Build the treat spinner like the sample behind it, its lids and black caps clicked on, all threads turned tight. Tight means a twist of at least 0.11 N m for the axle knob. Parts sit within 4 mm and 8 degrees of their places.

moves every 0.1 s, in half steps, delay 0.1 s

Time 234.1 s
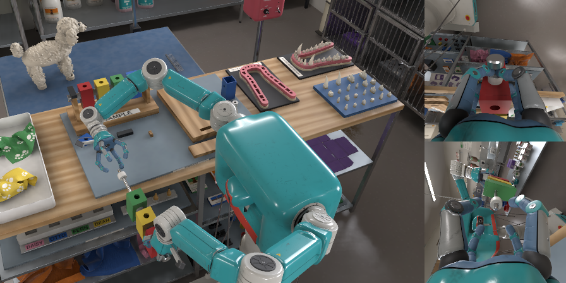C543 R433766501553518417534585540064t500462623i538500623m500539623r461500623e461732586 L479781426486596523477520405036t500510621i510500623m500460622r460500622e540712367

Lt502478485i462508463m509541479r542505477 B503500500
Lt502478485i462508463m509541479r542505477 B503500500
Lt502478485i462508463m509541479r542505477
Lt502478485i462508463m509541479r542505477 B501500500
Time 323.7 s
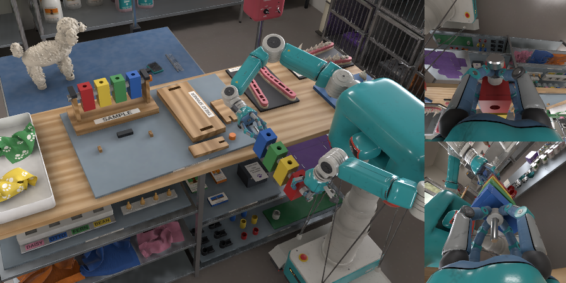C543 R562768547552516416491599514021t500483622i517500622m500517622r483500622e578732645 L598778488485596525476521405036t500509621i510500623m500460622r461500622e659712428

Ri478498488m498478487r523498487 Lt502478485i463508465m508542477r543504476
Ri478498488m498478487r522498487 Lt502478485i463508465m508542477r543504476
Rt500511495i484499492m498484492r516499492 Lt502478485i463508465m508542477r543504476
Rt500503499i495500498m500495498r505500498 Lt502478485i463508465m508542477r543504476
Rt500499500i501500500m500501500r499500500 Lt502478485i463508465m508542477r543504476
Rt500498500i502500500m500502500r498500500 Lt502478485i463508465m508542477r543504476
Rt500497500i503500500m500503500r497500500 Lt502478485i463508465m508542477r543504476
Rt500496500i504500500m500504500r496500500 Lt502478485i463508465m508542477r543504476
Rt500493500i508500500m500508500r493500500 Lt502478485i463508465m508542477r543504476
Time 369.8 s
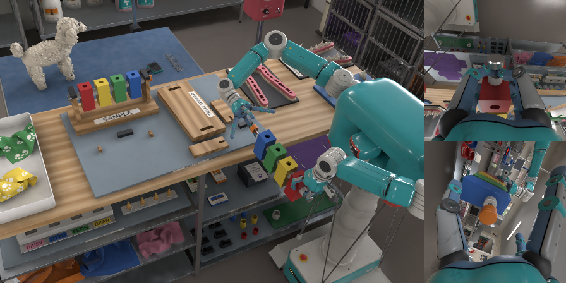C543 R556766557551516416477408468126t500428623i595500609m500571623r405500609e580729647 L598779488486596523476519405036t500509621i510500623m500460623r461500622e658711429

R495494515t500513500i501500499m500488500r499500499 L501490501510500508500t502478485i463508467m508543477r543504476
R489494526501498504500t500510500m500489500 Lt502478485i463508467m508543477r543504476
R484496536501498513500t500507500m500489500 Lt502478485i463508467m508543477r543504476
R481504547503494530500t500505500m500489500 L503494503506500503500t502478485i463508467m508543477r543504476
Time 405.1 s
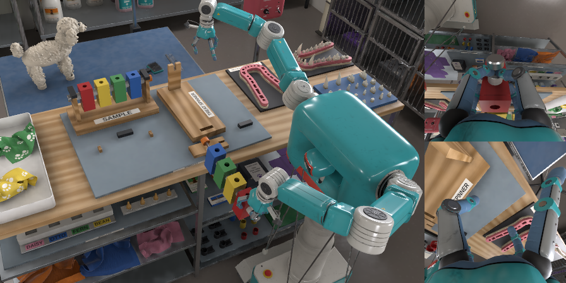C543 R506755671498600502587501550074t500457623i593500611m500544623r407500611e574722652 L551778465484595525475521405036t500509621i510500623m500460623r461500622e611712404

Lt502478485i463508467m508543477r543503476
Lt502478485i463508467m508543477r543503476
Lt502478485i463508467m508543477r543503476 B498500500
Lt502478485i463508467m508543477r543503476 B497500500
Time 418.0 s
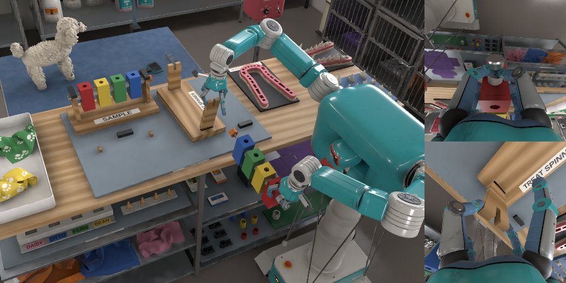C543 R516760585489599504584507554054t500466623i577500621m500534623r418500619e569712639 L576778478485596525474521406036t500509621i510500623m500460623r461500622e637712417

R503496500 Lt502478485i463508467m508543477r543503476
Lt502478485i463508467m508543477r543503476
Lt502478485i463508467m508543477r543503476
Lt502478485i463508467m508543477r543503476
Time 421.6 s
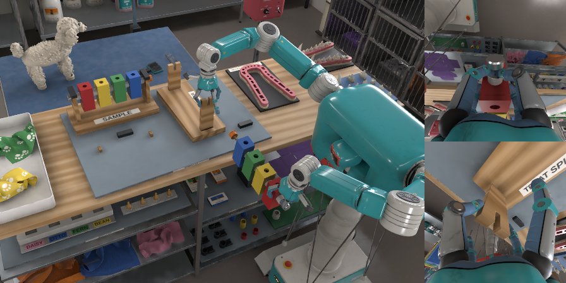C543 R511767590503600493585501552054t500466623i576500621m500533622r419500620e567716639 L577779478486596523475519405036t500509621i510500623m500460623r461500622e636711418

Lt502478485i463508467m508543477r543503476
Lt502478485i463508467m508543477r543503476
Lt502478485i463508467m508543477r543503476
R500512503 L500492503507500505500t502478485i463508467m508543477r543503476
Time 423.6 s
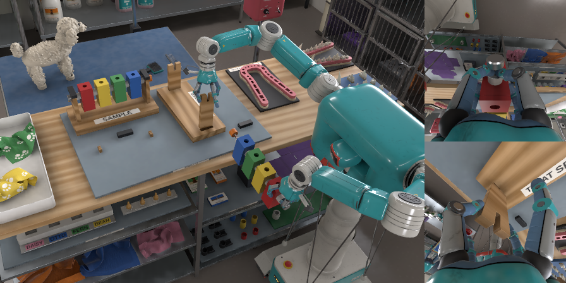C543 R510765594504597478586508550054t500467622i576500621m500534623r419500620e571718644 L577778478485596525474521406036t500509621i510500623m500460623r461500622e637712417

R500494506493500495500 Lt502478485i463508467m508543476r543503476
R498494507492500494500 Lt502478485i463508467m508543476r543503476
R501494504493500495500 Lt502478485i463508467m508543477r543503476
R501496501496500498500 Lt502478485i463508467m508543477r543503476
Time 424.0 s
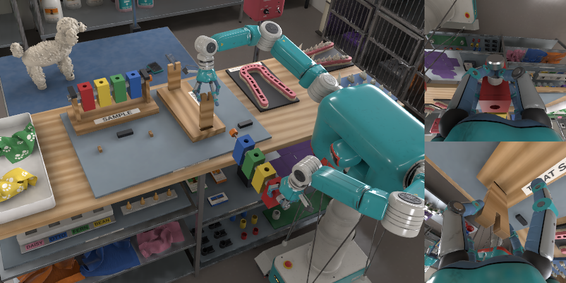C543 R510764595507596473586507550054t500467622i576500621m500534623r419500620e570718644 L577778478485596525474521406036t500509621i510500623m500460623r461500622e637712417

Lt502478485i463508467m508543477r543503476
Lt502478485i463508467m508543476r543503476
Lt502478485i463508467m508543477r543503476
Lt502478485i463508467m508543477r543503476
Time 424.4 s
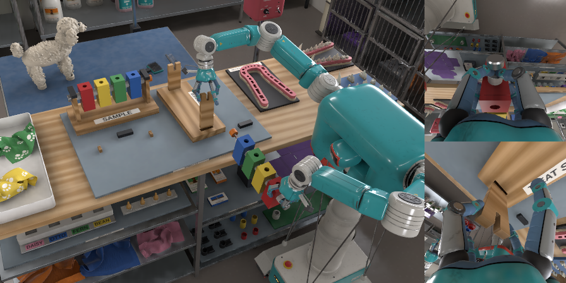C543 R510764595508595471587508549054t500467622i576500621m500534623r419500620e570718644 L577778478485596525474521406036t500509621i510500623m500460623r461500622e637712417

R503500500 Lt502478485i463508467m508543477r543503476
R503502500 Lt502478485i463508467m508543476r543503476
R501504501 Lt502478485i463508467m508543476r543503476
R501504501 Lt502478485i463508467m508543477r543503476
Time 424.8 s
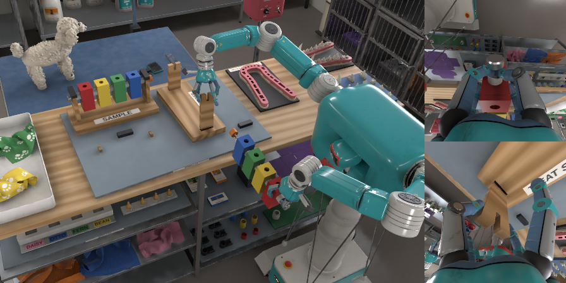C543 R510765595508596472587508550054t500467622i576500621m500534623r418500620e570719644 L577778478485596525474521406036t500509621i510500623m500460623r461500622e637712417

R503502500 Lt502478485i463508467m508543477r543503476
R504502502 Lt502478485i463508467m508543477r543503476
R503502503 Lt502478485i463508467m508543476r543503476
R501502501 Lt502478485i463508467m508543476r543503476
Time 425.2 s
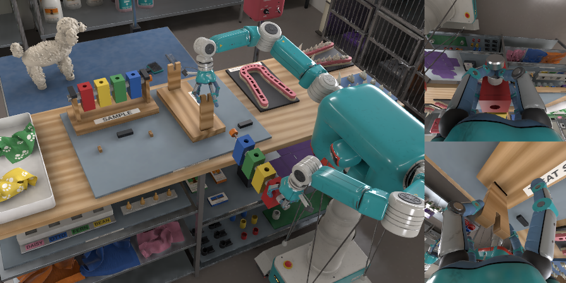C543 R510767595508596471587508550054t500467622i576500621m500534623r418500620e570719645 L577778478485596525474521406036t500509621i510500623m500460623r461500622e637712417

R503500500 Lt502478485i463508467m508543477r543503476
R503498500 Lt502478485i463508467m508543477r543503476
Lt502478485i463508467m508543477r543503476
R501494504 Lt502478485i463508467m508543476r543503476
R501494507 Lt502478485i463508467m508543476r543503476
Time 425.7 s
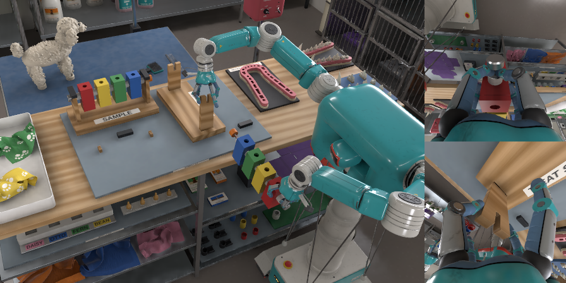C543 R510767595508596471587508550054t500467622i576500621m500534623r418500620e570719645 L577778478485596525474521406036t500509621i510500623m500460623r461500622e637712417

R501496510 Lt502478485i463508467m508543477r543503476
R504496510 Lt502478485i463508467m508543477r543503476
R507496507 Lt502478485i463508467m508543477r543503476
R507496499504500502500 Lt502478485i463508467m508543476r543503476
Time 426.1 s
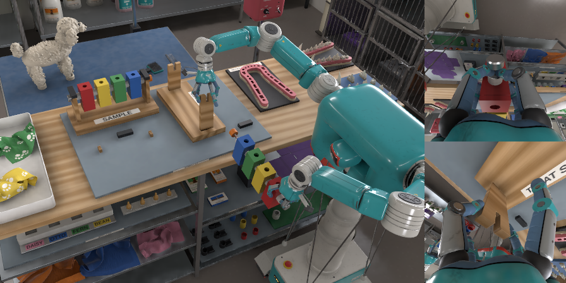C543 R510767597508596471587508550054t500467622i576500621m500534623r418500620e571719645 L577778478485596525474521406036t500509621i510500623m500460623r461500622e637712417

R507496493507500505500 Lt502478485i463508467m508543476r543503476
R509496489508500506500 Lt502478485i463508467m508543477r543503476
R510496491508500506500 Lt502478485i463508467m508543477r543503476
R509496492508500503500 Lt502478485i463508467m508543477r543503476
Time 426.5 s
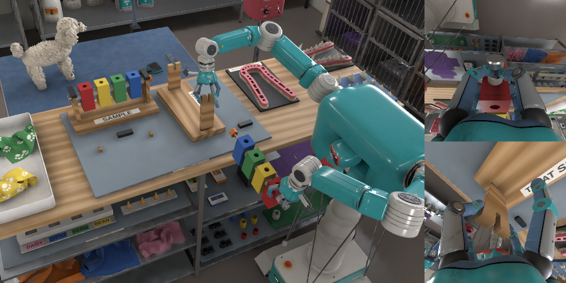C543 R511767595505597476586508550054t500467622i576500621m500534623r418500619e571718645 L577778478485596525474521406036t500509621i510500623m500460623r461500622e637712417

R508496490508500503500 Lt502478485i463508467m508543476r543503476
R509498489507500505500 Lt502478485i463508467m508543476r543503476
R509498492507500505500 Lt502478485i463508467m508543477r543503476
R509498492507500505500 Lt502478485i463508467m508543477r543503476
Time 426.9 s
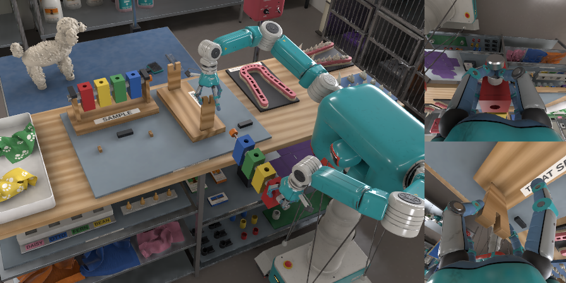C543 R512767593502598482586508550054t500467622i576500621m500534623r418500619e571718645 L577778478485596525474521406036t500509621i510500623m500460623r461500622e637712417

R509498489508500503500 Lt502478485i463508467m508543477r543503476
R508500490508500503500 Lt502478485i463508467m508543476r543503476
R505502493 Lt502478485i463508467m508543476r543503476
R503504494503500500500 Lt502478485i463508467m508543477r543503476
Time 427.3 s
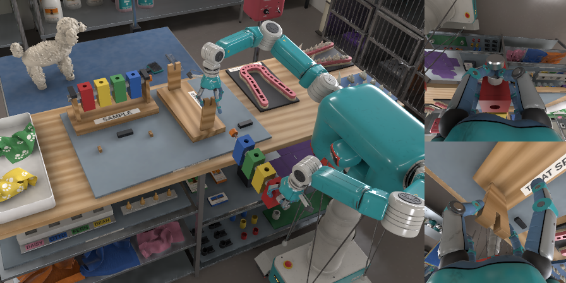C543 R513768591499599487586507551054t500467622i576500621m500534623r418500619e570717644 L577778478485596525474521406036t500509621i510500623m500460623r461500622e637712417

R499506496503500497500e493494490 Lt502478485i463508467m508543477r543503476
R496506496503500494500 Lt502478485i463508467m508543477r543503476
R496504496503500494500 Lt502478485i463508467m508543476r543503476
R496504498503500494500t500517495m500472490r498500498 Lt502478485i463508467m508543476r543503476
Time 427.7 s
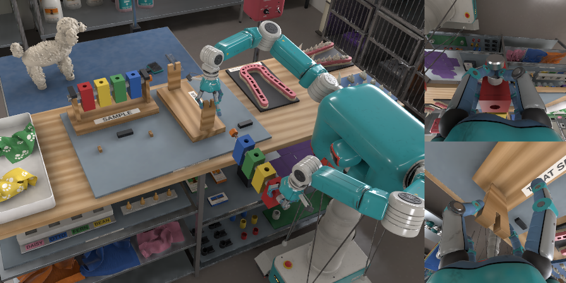C543 R512769590501599489586505551054t500467622i576500621m500534623r418500619e569717642 L577778478485596525474521406036t500509621i510500623m500460623r461500622e637711417

R496504498503500494500 Lt502478485i463508467m508543477r543503476
R497504497 Lt502478485i463508467m508543477r543503476
R500506497 Lt502478485i463508467m508543477r543503476
R503506500t500519493m500474490 Lt502478485i463508467m508543476r543503476
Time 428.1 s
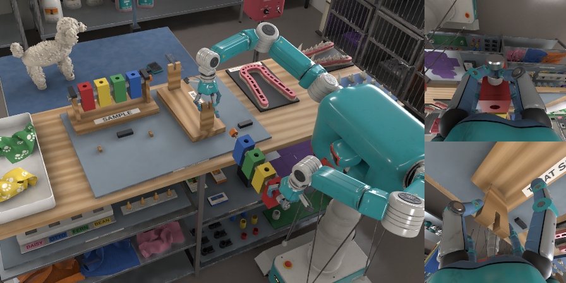C543 R511772589505600491586500551054t500466623i576500621m500533623r420500620e566717639 L577778478485596525474521406036t500509621i510500623m500460623r461500622e637711417

R503496503 L503496500500500500500t502479485i463508467m508543476r543503476
L501498501t502478485i463508467m508543477r543503476
Lt502478485i463508467m508543477r543503476
Lt502479485i463508467m508543476r543503475
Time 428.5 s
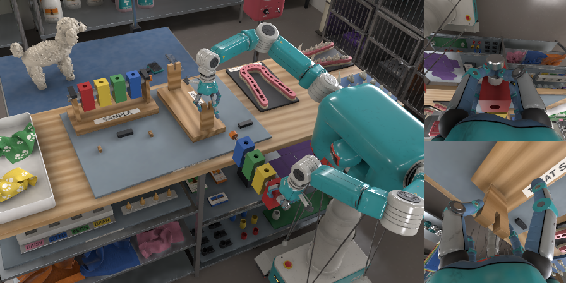C543 R511772589504600491586501551054t500466623i576500621m500533623r420500620e566717639 L577779478486596523475519405036t500509621i510500623m500460623r460500622e636711418

R503496500 Lt502478485i463508467m508543476r543503476
Lt502479485i463508467m508543476r543503476
Lt502478485i463508467m508543477r543503476
R503496500 Lt502479485i463508467m508543477r543503476
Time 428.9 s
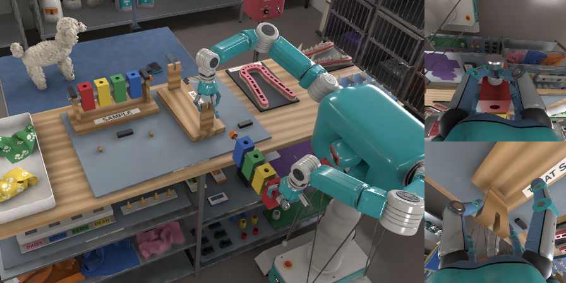C543 R511772589504600491586501551054t500466623i576500621m500533623r420500620e566717639 L577779478486596523475519405036t500509621i510500623m500460623r461500622e636711418

Lt502479485i463508467m508543476r543503476
Rt500517495m500474491 Lt502479485i463508467m508543476r543503476
Rt500512498i499500501m500480495r497500498 Lt502479485i463508467m508543476r543503476
Rt500496503i498500501m500500503r501500500 Lt502479485i463508467m508543476r543503476
Rt500476504i497500502m500523504r504500502 Lt502479485i463508467m508543476r543503476
Rt500464500m500533501r502500501 Lt502479485i463508467m508543476r543503476
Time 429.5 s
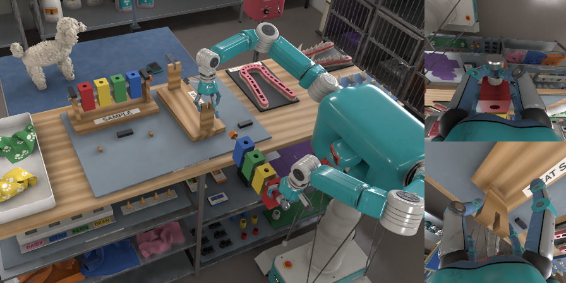C543 R511771589504600491586501551066t500459626i575500622m500538626r423500622e566717639 L577779478486596523475519405036t500509621i510500623m500460623r460500622e636711418

Rm500534497r504500501 Lt502479485i463508467m508543476r543503476
Rm500522495r502500499 Lt502479485i463508467m508543476r543503476
Rt500493498m500511497r501500499 Lt502479485i463508467m508543476r543503476
Rt500496498r499500498 Lt502479485i463508467m508543476r543503476
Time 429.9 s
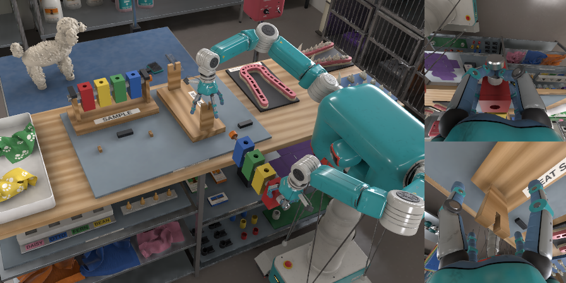C543 R511772589504600491586501551126t500429624i573500623m500570624r429500625e566717639 L577779478486596523475519405036t500509621i510500623m500460623r460500622e636711418

Rt500502499i496500500m500497500r501500499 Lt502479485i463508467m508543476r543503476
R503490500t500511500i489500500m500489500r510500500 L503490500507500505500t502479485i463508467m508543476r543503476
R503482500t500506502i493500502m500494502r506500502 L503490500510500508500t502479485i463508467m508543476r543503475
R506470497t500501499i500500499m500500499r500500499 Lt502479485i463508467m508543476r543503475
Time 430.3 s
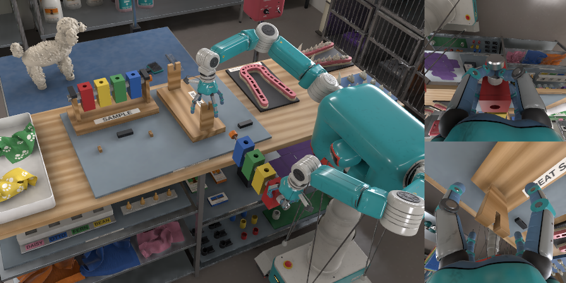C543 R511770589504600491586501551116t500435624i565500624m500564624r435500624e566717639 L577778478485596524474520405036t500509621i510500623m500460623r461500622e637711417

R509458492500498500500t500501499i498500499m500498499r502500499 L503492500t502479485i463508467m508543476r543503476
R518448473501492501500i498500499m500498499r501500499 Lt502479485i463508467m508543476r543503476
R531442450504486504500t500504500i497500499m500497499r503500499 L501492501506500503500t502479485i463508467m508543476r543503476
R546442426505480506500t500503501i496500501m500496501r504500501 Lt502479485i463508467m508543476r543503476
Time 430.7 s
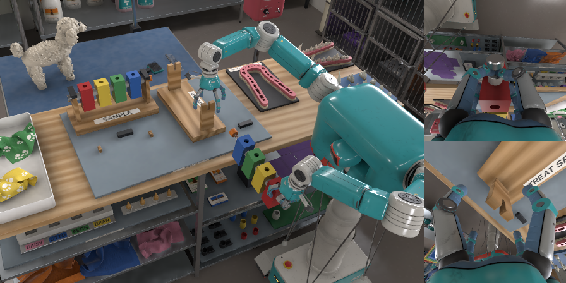C543 R515760583503600493583501556114t500436623i563500623m500563623r436500624e566714637 L577778478484596525474520406036t500509621i510500623m500460623r460500622e637711417

R557444405507476505500t500511502i484500502m500484502r516500502 L503494500t502479485i463508467m508543476r543503475
R563448394507472505500t500501500i497500500m500497500r502500500e483464443 Lt502479485i463508467m508543476r543503476
R566452391508470506500t500506501i488500501m500489501r511500501e483462434 Lt502479485i463508467m508543476r543503476
R567462393508472506500t500496498i507500498m500507498r493500498e484464426 Lt502479485i463508467m508543476r543503476
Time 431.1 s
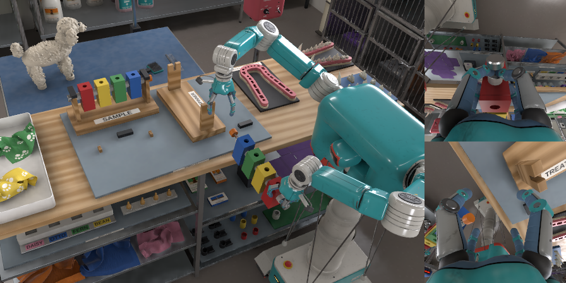C543 R526751564501600498572501569100t500442624i555500625m500555625r444500625e564709629 L577778478484596525474521406036t500509621i510500623m500460623r460500622e637711417

R566472391508472503500t500497499 Lt502479485i463508467m508543476r543503475
R565486390508470503500 Lt502479485i463508467m508543476r543503476
R565498390508470503500 Lt502479485i463508467m508543476r543503476
R566512391508470503500i502500500m500502500 Lt502479485i463508467m508543476r543503476
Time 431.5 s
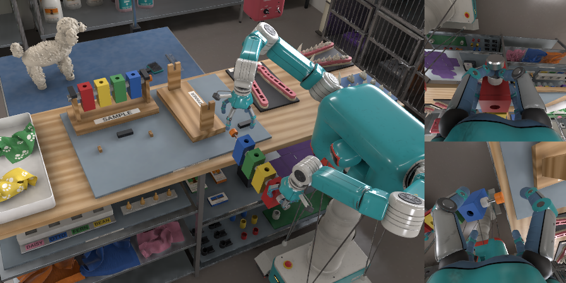C543 R541747537497600506553497585108t500439623i560500623m500560623r439500623e559701605 L577778478485596525474521406036t500509621i510500623m500460623r460500622e637711417

R567520393508472503500e498488394 Lt502479485i463508467m508543476r543503475
R564526395508474503500e505494393 Lt502479485i463508466m508543476r543503475
R561530401507474502500e508504393 Lt502479485i463508467m508543476r543503476
R549532420506478500500e510510410 Lt502479485i463508467m508543476r543503476
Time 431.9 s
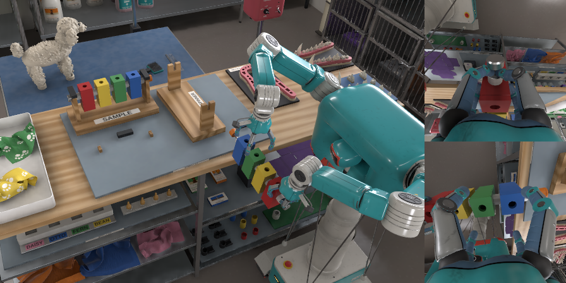C543 R555753514493599511534492594109t500439623i562500623m500561623r439500623e560700581 L577778478484596525474521406036t500509621i510500623m500460623r461500622e637711417

R535528444506484500500 Lt502479485i463508467m508543476r543503475
R521520470503490500500 Lt502479485i463508466m508543476r543503475
R509514489 Lt502479485i463508466m508543476r543503475
R501506499 Lt502479485i463508467m508543476r543503476
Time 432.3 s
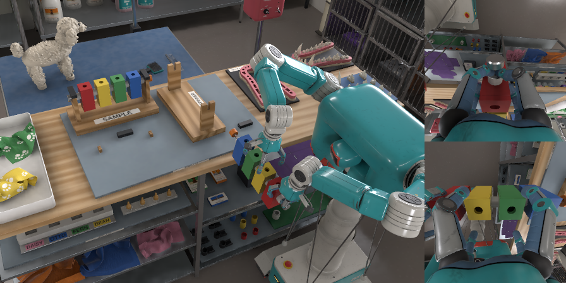C543 R560758506492599514526489596109t500439623i561500623m500561623r439500623e561702572 L577778478484596525474521406036t500509621i510500623m500460623r461500622e637711417

R501500501 Lt502479485i463508467m508543476r543503476
Lt502479485i463508466m508543476r543503475
Lt502479485i463508466m508543476r543503475
Lt502479485i463508466m508543476r543503475
Rt500504500i497500500m500497500r504500500 Lt502479485i463508467m508543476r543503476
R503502503t500506500i495500500m500495500r505500500 Lt502479485i463508467m508543476r543503476
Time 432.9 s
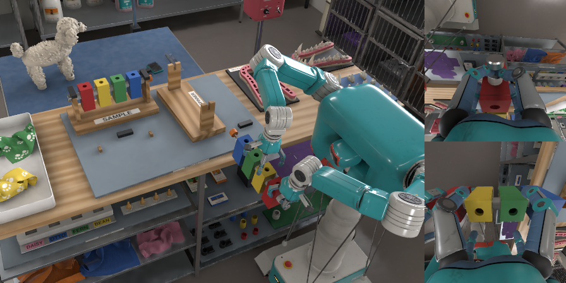C543 R560759506492599513526489596108t500440623i561500623m500561623r439500623e561702572 L577778478484596525474521406036t500509621i510500623m500460623r461500622e637711417

R503508506500498500500i495500500m500495500r505500500 Lt502479485i463508466m508543476r543503475
R502518509i495500500m500495500r504500500 Lt502479485i463508466m508543476r543503475
R502526509 Lt502479485i463508466m508543476r543503475
R501530507t500501500 Lt502479485i463508467m508543476r543503476
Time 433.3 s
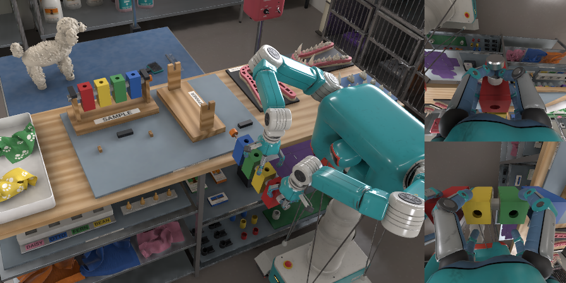C543 R560763507492599513525489596097t500445623i555500623m500555623r444500623e559704573 L577778478484596525474521406036t500509621i510500623m500460623r461500622e637711417

R500530506t500503500i491500500m500491500r510500500 Lt502479485i463508467m508543476r543503476
R501522504t500499500i499500500m500499500r501500500 Lt502479485i463508466m508543476r543503475
R501512504t500500499i501500500m500501500 Lt502479485i463508466m508543476r543503475
R501504501t500499500 Lt502479485i463508466m508543476r543503475
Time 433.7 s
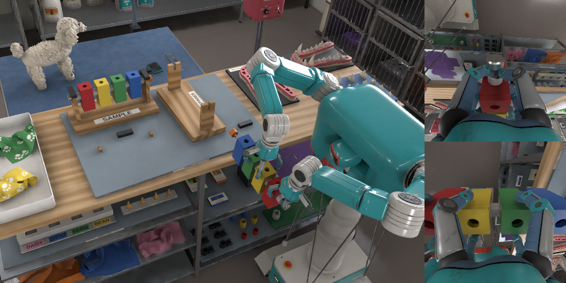C543 R560768508492599513525489596093t500445623i551500623m500551623r449500623e558706573 L577778478485596525474521406036t500509621i510500623m500460623r461500622e637711417

Lt502479485i463508466m508543476r543503475
Lt502479485i463508466m508543476r543503475
Rt500501500 Lt502479485i463508466m508543476r543503475
Rt500506500i497500500m500497500r504500500 Lt502479485i463508466m508543476r543503475
Rt500507500i495500500m500495500r506500500 Lt502479485i463508466m508543476r543503475
Rt500505500i495500500m500495500 Lt502479485i463508466m508543476r543503475
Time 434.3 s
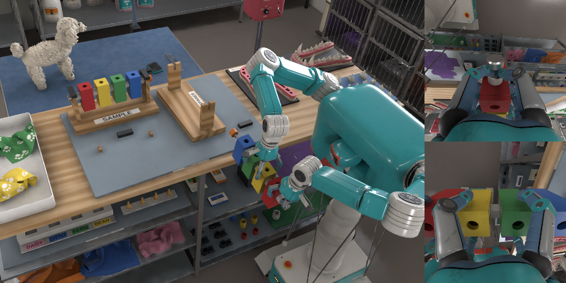C543 R560769508492599513525489596091t500448623i553500623m500553623r448500623e558707573 L577778478484596525474521406036t500509621i510500623m500460623r461500622e637711417

Ri495500500m500495500r505500500 Lt502479485i463508466m508543476r543503475
Ri495500500m500495500r505500500 Lt502479485i463508466m508543476r543503475
Rt500501500i495500500m500495500r505500500 Lt502479485i463508466m508543476r543503475
Rt500502500i495500500m500495500r505500500 Lt502479485i463508466m508543476r543503475
Rt500503500i495500500m500495500r505500500 Lt502479485i463508466m508543476r543503475
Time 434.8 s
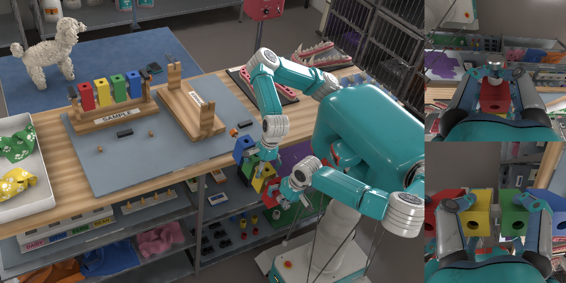C543 R560769508492599513525489596079t500452623i545500623m500545623r456500623e558707573 L577778478484596525474521406036t500509621i510500623m500460623r461500622e637711417

Rt500504500i495500500m500495500r505500500 Lt502479485i463508466m508543476r543503475
Rt500505500i499500500m500495500r500500501 Lt502479485i463508466m508543476r543503475
Rt500505500m500501500r499500500 Lt502479485i463508466m508543476r543503475
Ri493500499m500493499r508500499 Lt502479485i463508466m508543476r543503475
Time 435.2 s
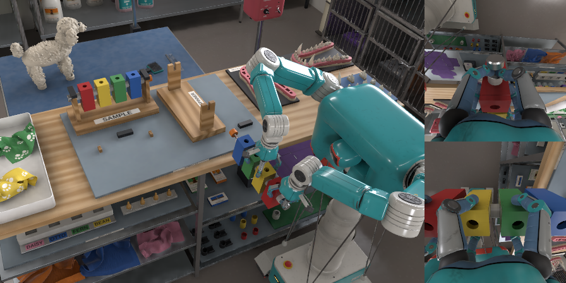C543 R560769508492599513525489596073t500456623i544500623m500543623r457500624e558707573 L577778478484596525474521406036t500509621i510500623m500460623r461500622e637711417

Rt500515497i475500494m500476494r526500493 Lt502479485i463508466m508543476r543503475
Rt500526493i461500486m500461486r539500485 Lt502479485i463508466m508543476r543503475
Rt500529490i458500482m500459482r542500481 Lt502479485i463508466m508543476r543503475
R503496503499498499500i459500483r540500483 L501492501504500502500t502479485i463508466m508543476r543503475
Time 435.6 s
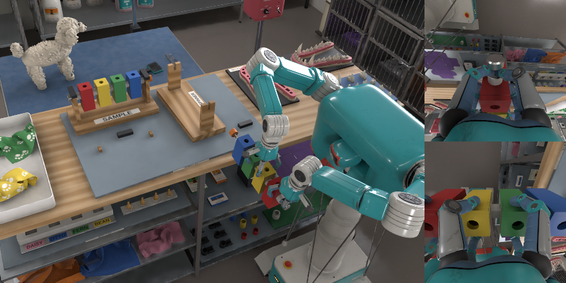C543 R560769508492599513525489596068t500459623i540500623m500540623r461500623e558707573 L577778478484596525474521406036t500509621i510500623m500460623r461500622e637711417

R501496501497498497500m500460483 L501490501501500501500t502479485i463508466m508543476r543503475
R501496501494500497500t500527491 L501484501499500499500t502479485i463508466m508543476r543503475
R501496501492500497500 L501482501494500497500t502479485i463508466m508543476r543503475
R500494503490500495500 L501480501493500495500t502479485i463508466m508543476r543503475
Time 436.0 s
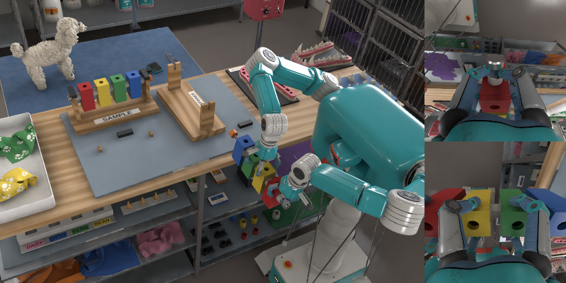C543 R559769508494599510525491597067t500459623i540500623m500540623r461500623e557707575 L577777478487597522475518405036t500509621i510500623m500460622r461500622e636711418

R498494504489500494500 L500478503492500494500t502479485i463508466m508543476r543503475
R499496501489500494500 L499480501490500495500t502479485i463508467m508543477r543503476
R499496501490500495500 L501482501490500495500t502478485i463508467m508543477r543503476
R501494501493498495500 L501484501494500497500t502478485i463508467m508543477r543503476
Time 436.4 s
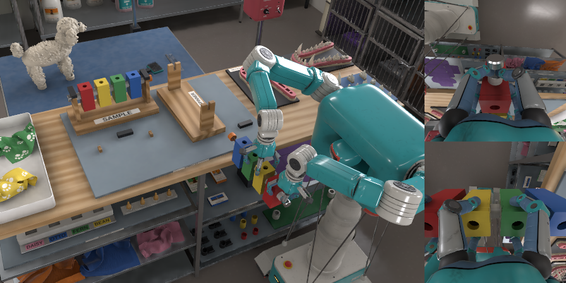C543 R559769508499600502524499597067t500459623i540500623m500540623r461500623e555709580 L576773477493599511476509403036t500509621i510500623m500460622r461500622e633707424

L501488501499500499500t502478485i463508467m508543477r543503476
L501494501500500500500t502478485i463508467m508543477r543503476
Lt502478485i463508467m508543477r543503476
R503494500499500501500 Lt502478485i463508467m508543477r543503476
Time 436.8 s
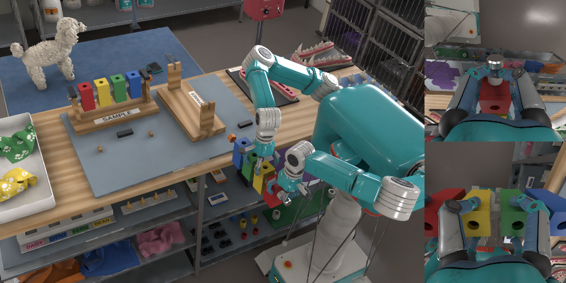C543 R559768508500600500524500597067t500459623i540500623m500540623r461500623e555709581 L576772477495599509476508403036t500509621i510500623m500460622r461500622e632706425

Lt502478485i463508467m508543477r543503476
R503494500500500500500 Lt502478485i463508467m508543477r543503476
Lt502478485i463508467m508543477r543503476
Ri460501483r540501483 Lt502478485i463508467m508543477r543503476
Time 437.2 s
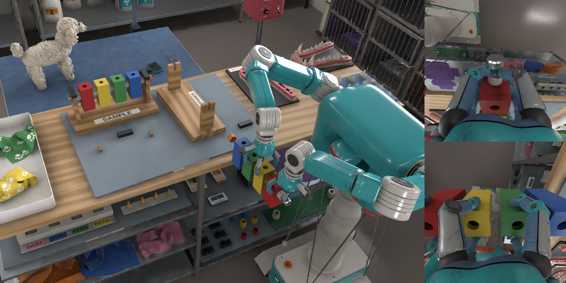C543 R559768508500600500524500597067t500459623i540500623m500540623r461500623e555709581 L576772477494599510476508403036t500509621i510500623m500460622r461500622e632706425

Ri460501483r540501483 Lt501482488i467506473m505538482r537502483
Ri460501483r540501483 Lt500493496i486503492m503515496r516501496
Ri460501483r540501483 L501494501t500501500i501500500m500499500r499500500
Ri460502483r540502483 Lt500502500i502500500m500498500r499500500
